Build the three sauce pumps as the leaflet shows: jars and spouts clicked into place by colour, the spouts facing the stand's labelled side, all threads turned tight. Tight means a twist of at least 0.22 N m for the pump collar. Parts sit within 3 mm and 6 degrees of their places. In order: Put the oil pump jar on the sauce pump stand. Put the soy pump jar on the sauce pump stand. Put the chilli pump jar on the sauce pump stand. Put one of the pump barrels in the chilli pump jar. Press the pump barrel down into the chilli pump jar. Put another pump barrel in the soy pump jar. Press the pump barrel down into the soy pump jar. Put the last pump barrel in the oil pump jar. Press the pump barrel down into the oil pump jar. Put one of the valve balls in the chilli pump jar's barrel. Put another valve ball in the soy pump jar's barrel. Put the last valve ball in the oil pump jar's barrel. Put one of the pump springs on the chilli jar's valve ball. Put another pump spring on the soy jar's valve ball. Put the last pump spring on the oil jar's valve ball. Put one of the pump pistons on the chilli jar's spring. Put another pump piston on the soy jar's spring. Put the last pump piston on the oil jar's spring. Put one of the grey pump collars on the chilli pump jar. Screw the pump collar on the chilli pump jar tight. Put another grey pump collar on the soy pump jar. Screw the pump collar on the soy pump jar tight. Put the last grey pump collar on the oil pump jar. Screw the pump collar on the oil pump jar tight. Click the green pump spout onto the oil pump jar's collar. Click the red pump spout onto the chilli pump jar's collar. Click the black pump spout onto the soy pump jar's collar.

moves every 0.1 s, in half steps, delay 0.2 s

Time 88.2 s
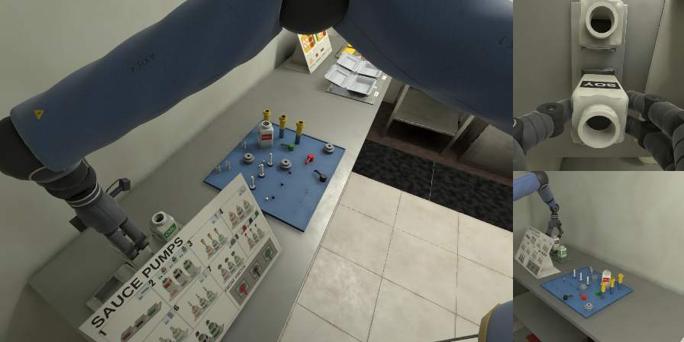C548 R419644321502600498586497449049t500464676i515536678m485536678e519515343

R501498498
hold
hold
hold
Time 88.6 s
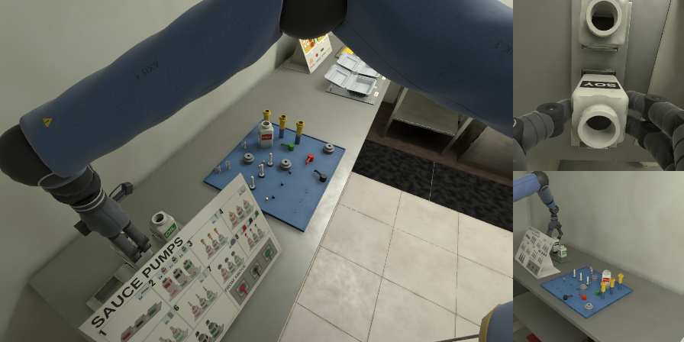C548 R419645321501600499586498450049t500464676i515536678m485536678e520516344

R501514496
R501532496500502503500
R500546497
R500548497e488552504
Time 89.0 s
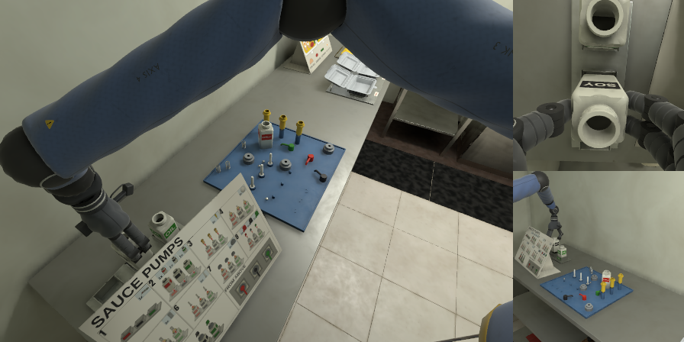C548 R419649321501600499586499449049t500464676i515536678m485536678e519518344

R501542496e487560505
R501534498e489552505
R501522498
R502524497
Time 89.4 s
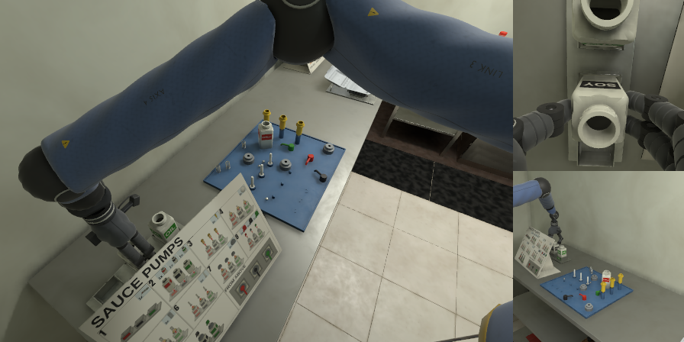C548 R419657321500600499586499449049t500464676i515536678m485536678e518527346

R502526497
R500522497
R500516497
R500508497
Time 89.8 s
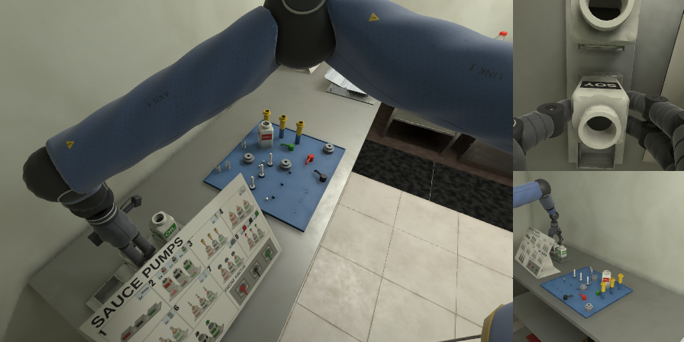C548 R419657321500600499586500449049t500465676i515536678m485537677e518528346

R501500496
R501494496
R501492496
R500490497
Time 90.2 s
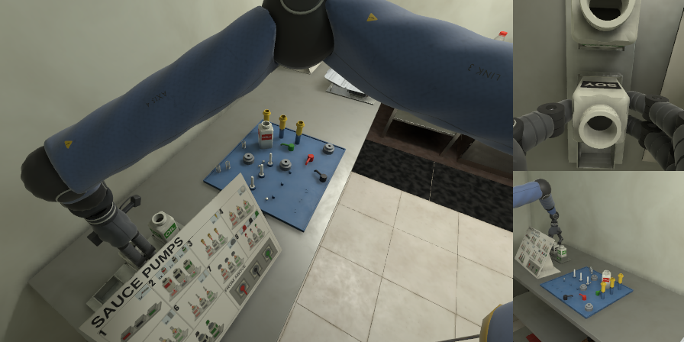C548 R419657321500600499586499449049t500465676i515536678m485537678e518527347

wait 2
R500490497500500500500t500514497i500488498m500488498
Rt500500499i500499500m500499500
Rt500499500i500501500m500501500
Rt500498500i500502500m500502500
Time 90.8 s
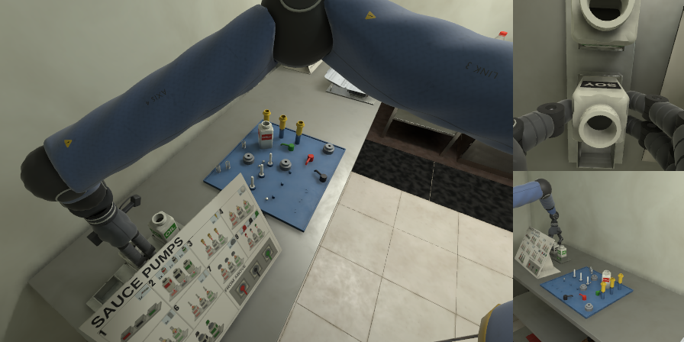C548 R419657321500600498586499449051t500464676i515537678m485537678e518527347

Rt500497500i500503500m500503500
Rt500491500i500507499m500507499
Rt500491501i500508500m500508500
Ri500505500m500505500
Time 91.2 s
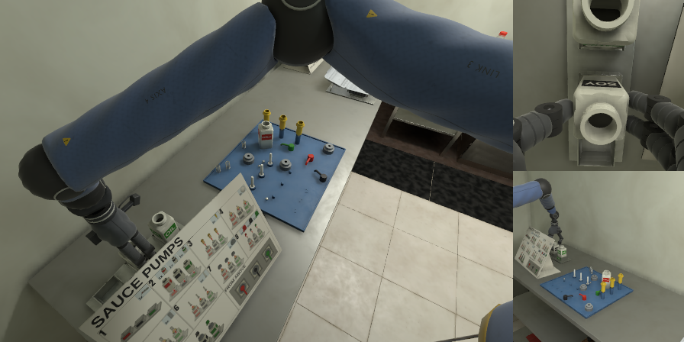C548 R419656321500600499586499449057t500461676i515540678m485541678e518526347

hold
hold
R502488497t500499500
R502470497
R501450496
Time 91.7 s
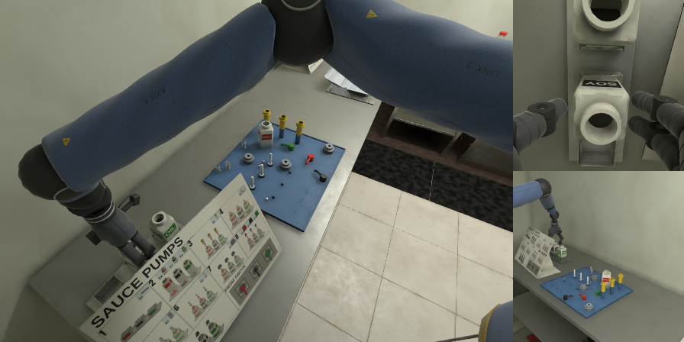C548 R419656321500600498586499449071t500453677i515546678m485547678e518526347

R501436496
R508440506
R519456525501502498500
R537474551501506498500e527484538
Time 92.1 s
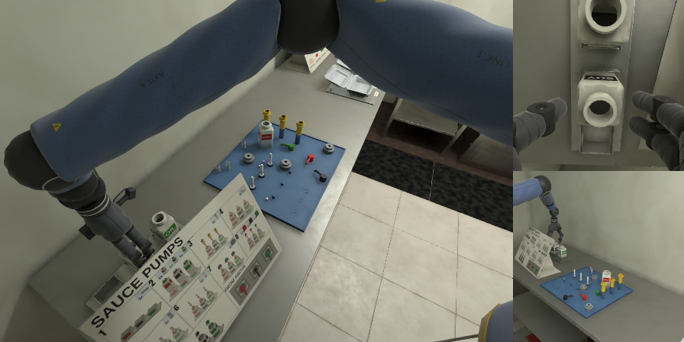C548 R419646321500600499586499449072t500452677i515546678m485547678e521519348

R552482576500510500500e542482562
R566486593500514500500e555486578
R573490601498516499500e562492583
R574492604500518500500e562494578
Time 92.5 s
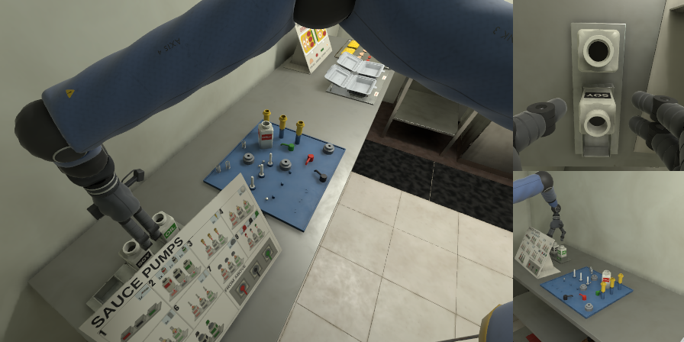C548 R427641333500600499583500444072t500452677i515546678m485547678e530514360

R572494602501520498500
R573494601501522498500
R572494603501522498500
R574494604500524500500
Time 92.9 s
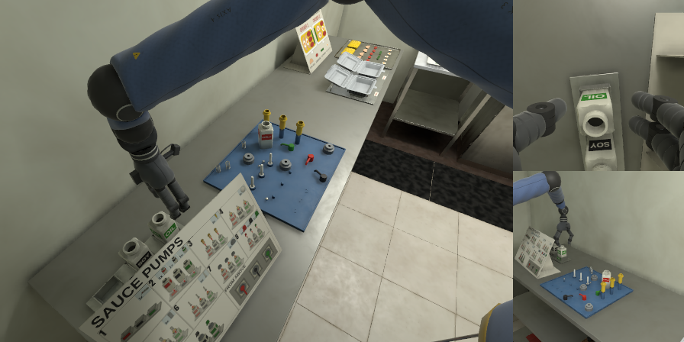C548 R440640352500600499576500435072t500452677i515546678m485547678e541512373

R574494604500524500500e571504563
R575494605501524498500e569500554
R572492602501526498500e567504550
R574496604500526497500e570510550
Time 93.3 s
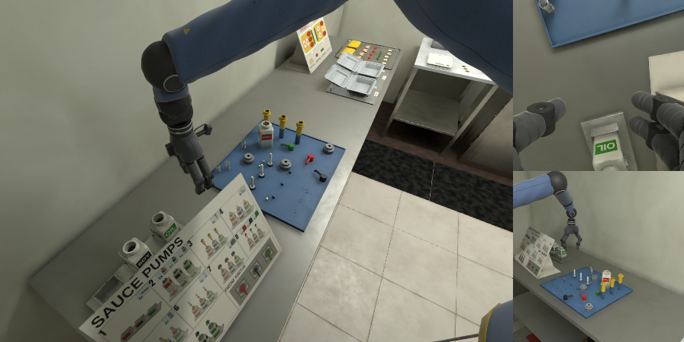C548 R458639377499600499562500422072t500452677i515546678m485547678e562511392

R574494604500526500500e568510546
R574494604501524498500e570522547
R574492604501524498500e572540551
R574494604501524498500e569536544
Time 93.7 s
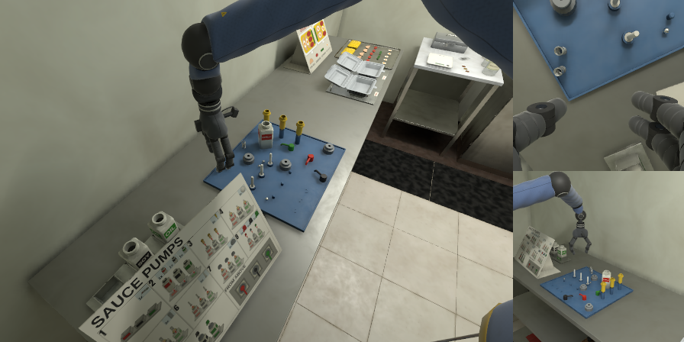C548 R473639400499600499547499412072t500452677i515546678m485547678e578513402

R574496604501522498500e565520533
R572494602501522498500e559514527
R572494602501520498500e554514524
R572496600503518500500e551514521
